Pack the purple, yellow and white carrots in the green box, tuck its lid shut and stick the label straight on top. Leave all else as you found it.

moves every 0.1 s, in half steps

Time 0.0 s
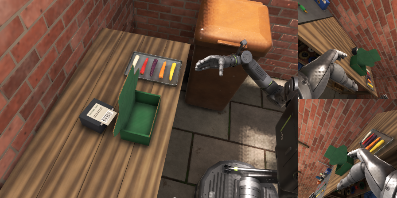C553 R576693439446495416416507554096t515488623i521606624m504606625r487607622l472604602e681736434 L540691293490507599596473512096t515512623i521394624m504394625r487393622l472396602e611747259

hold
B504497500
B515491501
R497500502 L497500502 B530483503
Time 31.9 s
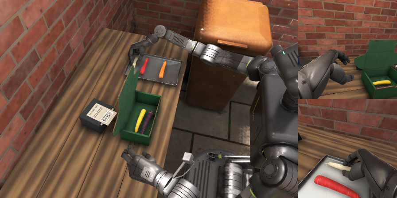C553 R484729487479584451403489523013t516530625i524556625m506560625r490540563l479539558e588702473 L494686330475564573590542493040t515481624i524426626m506425625r490460566l479461559e564732272

Rr500501498l500501498
R502492499
R502482499
R504464495
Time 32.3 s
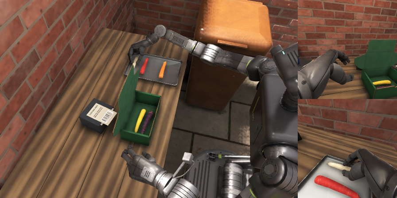C553 R484728487479584451403490523013t515530625i524555625m506560625r490541562l479540556e588701473 L494686330475564573590542493040t515481624i524426626m506425625r490460566l479461559e564732272

R509448488t500511497m499494498r500500499l500500499
R521438473502500499500t500512497i499496499m499493498r500501498e527494521
R535436456502500496500t500513496m500493497l500501498
R548442437t501514496i499495499m500492497r500501498
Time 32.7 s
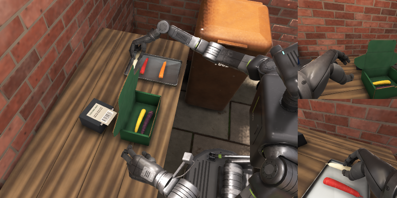C553 R487719484479585451403490523012t515531625i523555625m506560626r490541560l478540555e593701477 L494686330475564573590542493040t515481624i524426626m506425625r490460566l479461559e564732272

R556448423502500496500t501515495i499494498m500491496l500501498
R560452416502500496500t501516495m499490496r500501498
R558452410501500495500
R552456407501500495500t501518494i499493497m499489495r500501498l500500499
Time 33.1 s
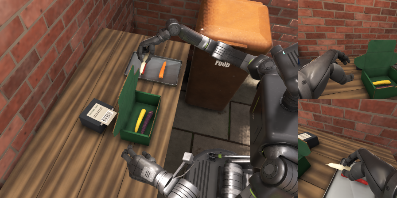C553 R500708466482586453403492524011t516531624i523554625m506559626r490543558l478541553e603703482 L494686330475564573590542493040t515481624i524426626m506425625r490460566l479461559e564732272

R543460403502500496500
R532468397502500496500
R525472392501500495500t500516495i499497499m500488494r499500499l500501499
R518476389501500495500
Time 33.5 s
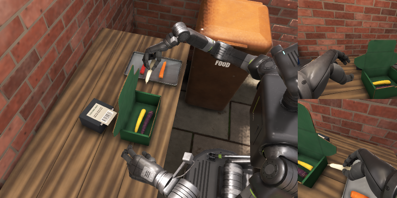C553 R507701445484588455403495524007t516533624i523551624m505559626r490543557l478541552e602703482 L494686330475564573590542493040t515481624i524426626m506425625r490460566l479461559e564732272

R511478389502500496500
R503486391502500496500
R494492392502500496500t498516495
R484502391
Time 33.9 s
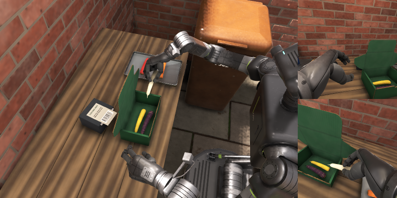C553 R508699423486589457403497525007t516533624i523552624m506559626r489543556l478542551e591703475 L494686330475564573590542493040t515481624i524426626m506425625r490460566l479461559e564732272

R477506390502500496500
R472510393502500496500
R471508396502500496500e435494436
R475510406i500498500m500487494e446492439
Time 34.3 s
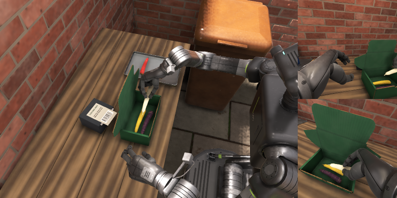C553 R502701401489590458403499525007t516533624i523551624m506559626r489543556l478542551e577703462 L494686329475564573590542493040t515481624i524426626m506425625r490460566l479461559e564732272

R480506419502500499500
R486504441
R492502463
R498500485500500500500
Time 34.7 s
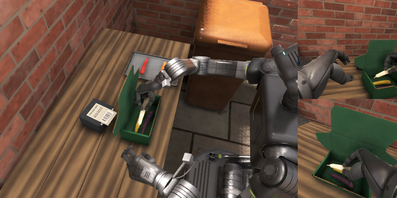C553 R498702388490591459403500524007t516533624i524551625m507559626r489543556l478542551e570702453 L494686329475564573590542493040t515481624i524426626m506425625r490460566l479461559e564732272

R501498497
hold
Rt497516494i499500499m498487493
hold
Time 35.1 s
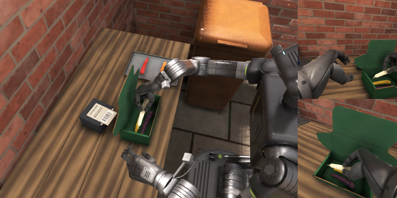C553 R498702387490591459403500525007t516533624i523551624m506559626r489543556l478542551e570702453 L494686329475564573590542493040t515481624i524426626m506425625r490460566l479461559e564732272

hold
R502498503
R503498505
hold
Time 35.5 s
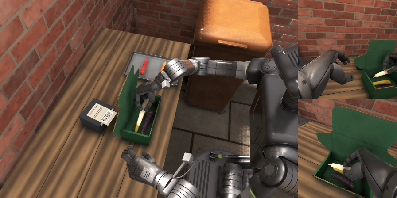C553 R498702387490591459403500525007t516533624i523552624m505559626r489543556l478542551e570702453 L494686329475564573590542493040t515481624i524426626m506425625r490460566l479461559e564732272

hold
hold
R502506503t497515495m501486493
R503514505
R504528507
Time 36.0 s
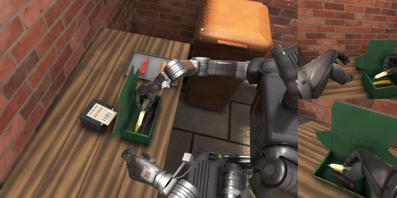C553 R498704388490591459403500524008t515533624i523552624m507559625r489543556l478542551e571703453 L494686329475564573590542493040t515481624i524426626m506425625r490460566l479461559e564732272

R503540510
R504554511i501500501
R505562509
R505558504
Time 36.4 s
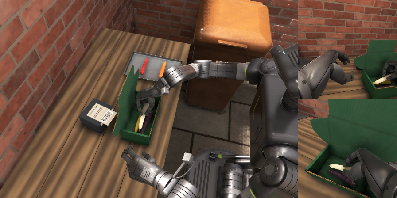C553 R499716390490591459403500524008t515533624i524551625m507559625r489543556l478542551e575709455 L494686329475564573590542493040t515481624i524426626m506425625r490460566l479461559e564732272

R502552503
R502538503
R503528501
R503516501
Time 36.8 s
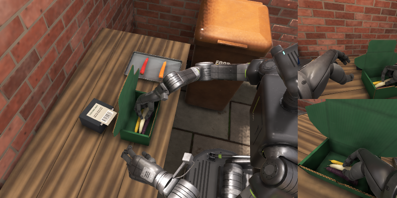C553 R499724390490591459403500524008t515533624i524551625m507559625r489543556l478542551e579714455 L494686329475564573590542493040t515481624i524426626m506425625r490460566l479461559e564732272

R503508501
R501502502i500501500m498485492
hold
hold
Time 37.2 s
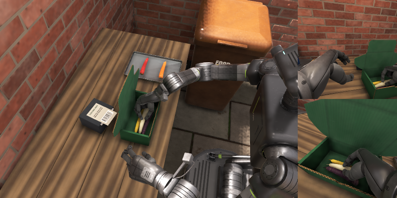C553 R499725390490591459403500524008t515533624i524551625m507559625r489543556l478542551e579714455 L494686329475564573590542493040t515481624i524426626m506425625r490460566l479461559e564732272

R503498501
Rt499512496m499489494
Rt500504499m500496498
R503496501t500499500m500501500
R502494499t500499500i500502500m500501500
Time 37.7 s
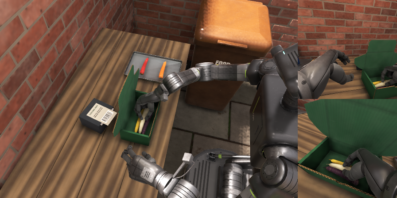C553 R499725390490591459403500524009t515532624i524552625m506560626r489543556l478542551e579714455 L494686329475564573590542493040t515481624i524426626m506425625r490460566l479461559e564732272

R502492499t500498500i500503500m500502500e495490503
R502486499t500497500i500505500m500503500r500500501l500500501 L501494506
R502476499t500492500i500514501m500508500r500499502l501498503 L498488513499502498500
R502458499t500488500i500519501m500512500r500498506l501497505 L494478525499504498500
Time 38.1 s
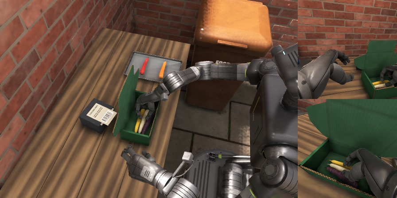C553 R499722389490591459403500525018t515528624i524558625m506564626r490543557l478542552e578712456 L494685330476564573591542493040t515481624i524426626m506425625r490460566l479461559e563732272

R504442502498500504500r500499504l501499503 L492472533498506497500
R509426516496500509500t500495500i500509500l500500502 L488464542500506496500
R516416530495500515500r501498503l500500502 L486460548500508496500
R519410547492498518500r501498504 L487456552500508496500
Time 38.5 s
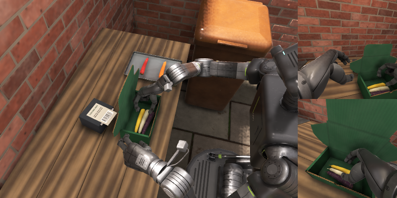C553 R500709392484589457403495525040t515519624i524574625m507574626r490541562l478540556e577708458 L491679338481565574591539488040t515481624i524426626m506425625r490460566l479461559e553725276

R520410558489498520500r500499504 L487456552500508496500
R514408564487498522500l501500502 L486458550500506496500
R506406561487496522500e526476545 L486458550498508497500
R499402561486496520500 L486458550500508496500
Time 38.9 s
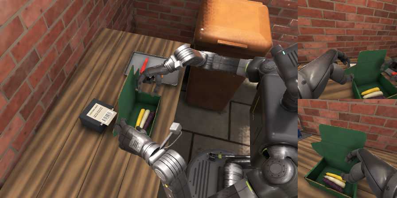C553 R502690404473582450404483524040t515519624i524574625m507574626r490540566l479540559e582704467 L488671349488566574592536483040t515481624i524426626m506425625r490460566l479461559e543717282

R495402559486496520500 L485458549500508496500
R492404558485496518500l500499501 L482460548500506496500
R490408554487496517500 L481464546499506498500
R481420546489496516500 L474472543499504498500
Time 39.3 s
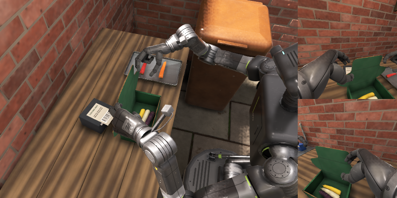C553 R500670415464573441407473523040t515519624i524574625m507574626r490540566l479539560e584698472 L484663359494567574592533478040t515481624i524426626m506425625r490460566l479461559e535708290

R469438534491498512500 L469482537502504499500
R460462519493498509500 L465490532502502499500
R457480507 L468498524
R465492500 L477498516
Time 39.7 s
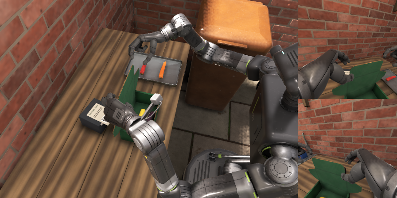C553 R492661420461567437408468523040t515519624i524574625m507574626r490540566l478539560e581695470 L477661366496567574592532476040t515481624i524426626m506425625r490460566l479461559e532704296

R477496497 L486498508
R489498497
hold
hold
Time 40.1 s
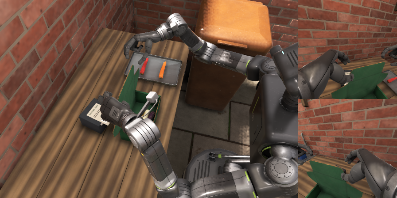C553 R488661420461567437408468523040t515519624i524574625m507574626r490540566l478539560e579694469 L475661367496567574592532476040t515481624i524426626m506425625r490460566l479461559e532703297

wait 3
R503498498
hold
hold
R502498499
hold
hold
R501502495t500505500i500495500m500494500 L502502503t500495500i500506500m501505500
R499506491 L504506507
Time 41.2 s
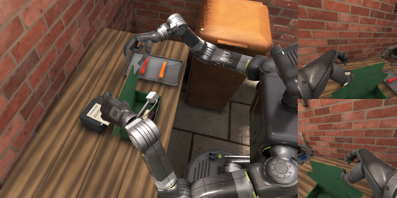C553 R488661420461567437408468523038t515520624i524573625m507573626r490540566l478539560e579694469 L475661367495567574592532477039t515480624i524427626m506426625r490460566l479461559e532703297

R498514485t500505500i500495500m500494500 L505514513t500495500i500506500m500505500
R498520480t500504500i500495500m500494500 L506520518t500496500i500506500m500505500
R496528474t500504500i500495500m500494500 L509528523t500496500i500506500m500505500
R495530473t500504500i500495500m500494500 L508532525t500496500i500506500m500505500
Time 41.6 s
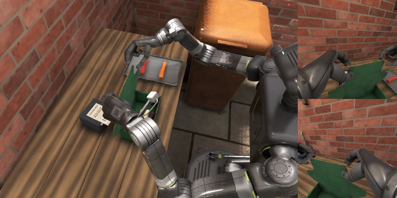C553 R487666416461567437408468523024t515526624i524566626m507565626r490540566l478539560e579697467 L476666371496567574592532476025t515474624i524435626m506433625r490460566l479461559e533707298

R496530474t500505500i500494500m500494500 L507530524t500495500i500506500m500505500
R496524477t500505500i500494500m500494500 L508526521t500495500i500506500m500505500
R497518483t500505500i500494500m500494500 L506516515t500495500i500507500m500505500
R500510488t500505500i500494500m500494500 L505510509t500495500i500507500m500505500
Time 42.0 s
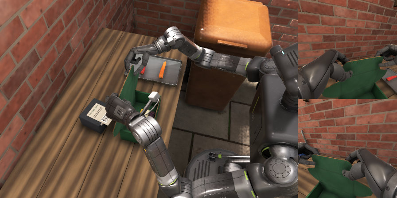C553 R486671412461567437408468523012t515532624i524559626m507557626r490540566l478539560e578701465 L477671375496567574592532477013t515469625i524442626m506439625r490460566l479461559e535711300

R501504495t500505500i500494500m500494500 L503504505t500495500i500507500m500505500
Rt500505500i500494500m500495500 L503500501t499495500m500505500
Rt500505500i500494500 Lt499495500m500506500
Rt500504499i499498499m500498499 Lt499500500m500506500
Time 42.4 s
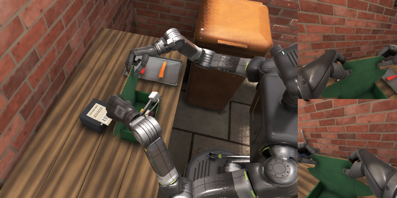C553 R486672411461567437408468523002t515535625i524554626m507551626r490540566l478539560e578701465 L477672376496567574592532477004t515465625i525446627m506445626r490460566l479461559e535711300

Rt501510496i498495497m499496497r500501498l501501498 L502498499t500493498i498507498m500502499r500500499
Rt502516493i498492495m499493495r500500497 Lt501487495i497510496m499503497r500500497l500500498
Rt501516493i498492496l501501497 Lt502481493i497512495m499504496l501500497
Rt501516494i498491497m499493497r500500497 Lr500500497
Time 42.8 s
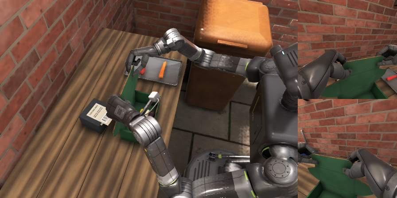C553 R486672411461567437408468523000t516538624i524553625m506550624r490540563l479540557e578701465 L477672376496567574592532477000t516463624i524448626m506450623r490460564l478461557e535711300

Rr500500497l500500498 Li496513495m500504498r500500497l501499497
Rl500500498 Lt501483494r500500497
Rr500500497l500500498 Lr500500497l500499498
Lr500500497l500500498
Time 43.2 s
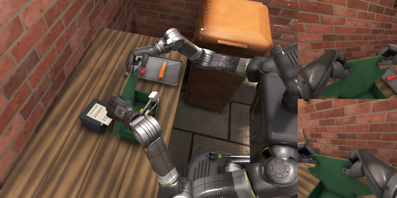C553 R486672411461567437408468523000t515537624i524552625m505549625r490540561l479540555e578701465 L477672376496567574592532477000t516462624i524448626m506450623r490460561l479460555e535711300

R504498500499500503500r500501497l500501498 L503498498499500503500
R506498499500500504500 L505498497501500506500r500499497l500499498
R511498498503500512500 L510498497503500512500
R514500496505500520500r500501498l500501498 L515500494505500520500
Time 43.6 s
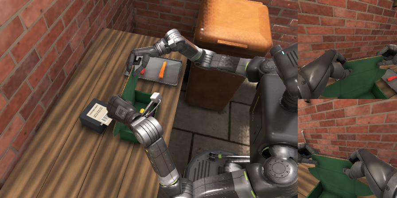C553 R487672411458566438409464523000t515537624i524552625m505549625r490541558l478541553e580703465 L478672376493566575590536477000t516462624i524448626m506450623r490460558l478459552e536713300

R519502496506500526500 L519504493506500526500r500499499l500499499e528542493
R522504494508500530500 L522506494509500532500
R523508496509500534500t500516494r500502499 L522508494509500534500
R520510495510500536500 L520512495509500534500t500483493r500499499
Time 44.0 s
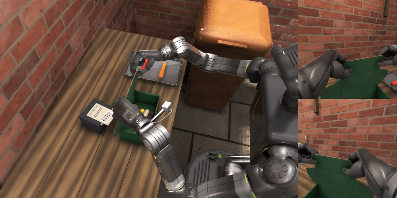C553 R490673410445559441419445521000t516538624i524553626m505549625r490542556l478542551e586710466 L481673375480559578581555479000t516462624i524448626m506450623r490459557l478458551e543721298

R519514496509500534500 L518514494510500536500
R516518495509500534500 L516518495510500536500
R514522496509500534500 L514522496508500537500
R511524496510500533500t498514495i498490496 L512526497509500534500
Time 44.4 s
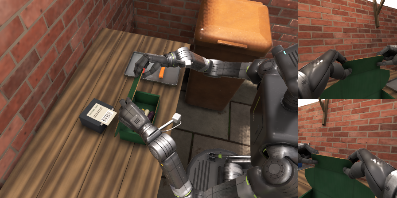C553 R493674409433548444433428518000t516539623i524553626m505550625r490543556l478542551e594720465 L484674374468548581567572483000t516462624i524447626m506450623r490458556l478458551e551730294

R508526498510500533500 L508528498509500534500t499485495r499499500
R505530497509500534500m500492495 L504530500509500534500
R502532499509500534500 L503530501507500535500
R502532499510500533500 L501530502509500534500
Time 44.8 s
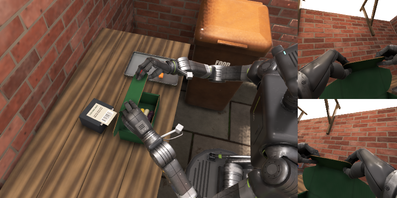C553 R495678409421532447456411512000t515539624i524552625m505552626r490543556l478542551e601727463 L486678374456532584544589489000t516461624i524449626m506448624r490457556l478458551e559735287

R500532500510500533500t499513495i497492496m500489494 L501530502509502534500i497511496m499506497
R497532499509500534500 L497532502509500534500
R496532500508500533500 L494530501508500533500
R494530501507500528500 L494528501507500528500
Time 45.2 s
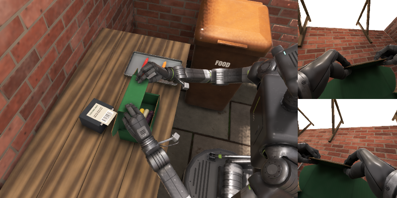C553 R495682409415515449480402505000t514538624i523550624m506553626r490543556l478542551e605730461 L486683374450515586521598495000t514462624i523450625m506447624r490457556l478458551e557727273

R495526503505500520500i499495498m500489495 L495524499506500522500t502483494i499508497m500508496
R495520503503500512500 L496518500504500514500
R496516500501498506500 L496514500501500509500
hold
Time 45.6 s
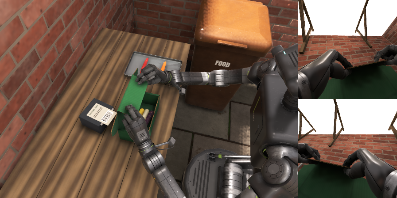C553 R494685409414505449492400503000t513538624i524550624m507554626r490543556l478542551e605731460 L485685374449505586508600499000t514462624i525451625m507446624r490457556l478458551e554722270

R496508500501500497500 Li497506498
L498506501
L498506501498502497500
hold
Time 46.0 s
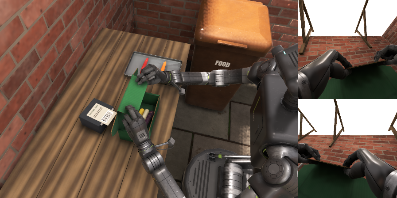C553 R494685409414505449493400502000t513538624i524550624m507554626r490543556l478542551e605731460 L485685374449505586507600499000t514462624i524450626m507446624r490457556l478458551e553722270

Rt502514495i498496498 Li498507497m499510495
hold
R497506499500500496500t501507498i499498499m499493497 L498502501497500495500t501492497i499503499m499505498
R497500499499500491500t499500500i501500500m500499500 L498498501498500492500t500499500i500499500m499500500
R498492501497500483500t500499500i501501500m500501500 L499490498495500484500t500501500i500498501m500499500
